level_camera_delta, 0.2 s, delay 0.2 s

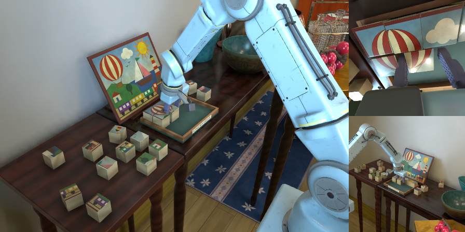R -15 553 827, -14 99 10, 60 0 80, 49. Base. Camera 595, 1 57 82, 100 -1 0

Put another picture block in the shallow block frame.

R500491500500500500499 B500500500
